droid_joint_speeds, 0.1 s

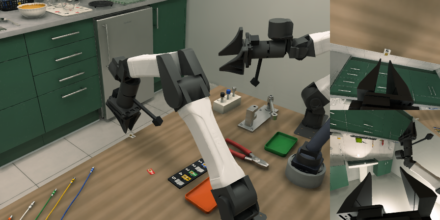R joints 28 -42 151 -15 87 -19, 360 -146 217, 86 51 -8, -51 80 -33, 75. L joints 19 45 65 49 95 13, 543 143 22, 37 -3 -93, 8 100 0, 21. Camera -110 805 630, 52 -69 -50, -80 -60 0

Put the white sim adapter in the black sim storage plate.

[0.00, 0.00, 0.00, 0.00, 0.00, 0.00, 0.00, 0.00, 0.03, 0.00, 0.00, 0.00, 0.02, 0.72]
